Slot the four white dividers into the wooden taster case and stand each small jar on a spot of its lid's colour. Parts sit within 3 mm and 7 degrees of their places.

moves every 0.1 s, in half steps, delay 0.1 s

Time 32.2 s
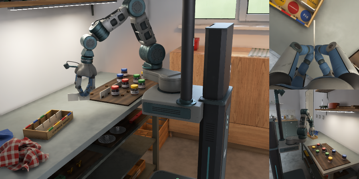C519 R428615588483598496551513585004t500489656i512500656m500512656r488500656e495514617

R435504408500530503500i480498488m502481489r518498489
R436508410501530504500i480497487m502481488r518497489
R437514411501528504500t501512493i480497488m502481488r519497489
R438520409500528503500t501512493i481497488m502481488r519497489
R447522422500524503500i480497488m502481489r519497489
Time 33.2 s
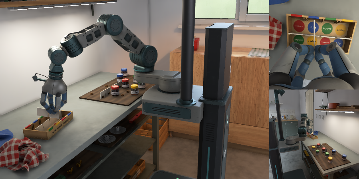C519 R401621548480598504582514556004t500489656i512500656m500512656r488500656e469533584

R475510461498512501500t501512493i480497488m503481489r518497489e481550469
R481508472500510500500t501512493i480497488m503482489r518497489e485536473
R491504487t501512493i480497488m503482489r518497489
R499500498t501512493i480497487m503482489r518497489
Rt501512493i480497487m503482489r518497489
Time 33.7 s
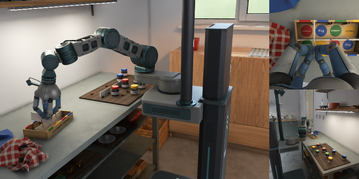C519 R396624541480598506586515549004t500489656i512500656m500512656r488500656e465545578

Rt501512493i480497487m503482489r518496489
R500502500t501512493i480496487m503482489r518496489
R498510501501498502500t501512493i480496487m503482489r518496489
R498516501t501512493i480496487m503482489r518496489
R503516500t501512493i480496487m503482489r518496489
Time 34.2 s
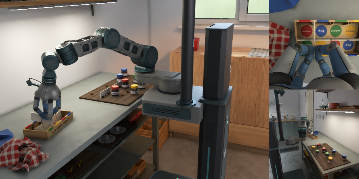C519 R396625541479598506586515549004t500489656i512500656m500512656r488500656e465545578

R504514499499500498500t501512493i480496487m503482489r518496489e500514503
R503516500t501512493i480496487m503482489r518496489e496524501
R496520501499500493500t501512493i480496487m503482489r518496489e489534502
R493520501497500487500t501512493i480496487m503482489r518496489e477546504
R494526502495500488500t501512493i480496487m503482489r518496489e482552510
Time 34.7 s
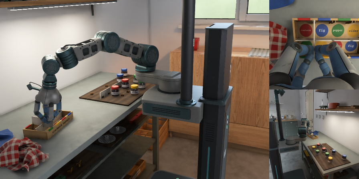C519 R396629541481598506586513550004t500489656i512500656m500512656r488500656e464550578

R495530504t501512494i481497488m503483490r517497490e492546509
R500526503t500506497i490498495m502492496r508498496e498532504
Rt500499500i501500500m500501500r499500500
Rt500498500i502500500m500502500r497500500
Rt500496500i504500500m500504500r496500500
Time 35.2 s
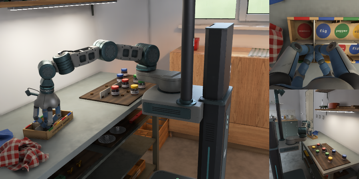C519 R395635541487599504586510549006t500488657i513500657m500512656r488500656e462560579

hold
hold
hold
Rt500499500i501500500
Rt500498501i502500501m500502501r498500501
hold
